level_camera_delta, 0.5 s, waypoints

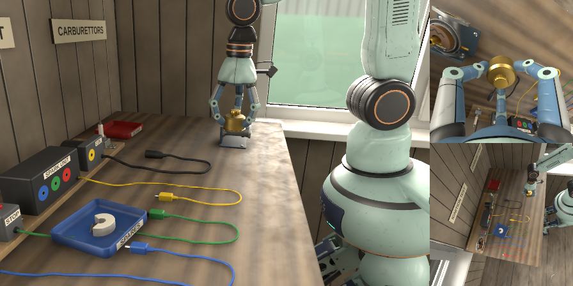R 58 217 740, 0 100 1, -21 0 -98, 48, tips 0 -32 146, 28 16 146, -28 16 146. Base. Camera 325, 1 36 93, 100 -4 0

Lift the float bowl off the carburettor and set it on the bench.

R499575491499586500485t500512496i485492495m515491495
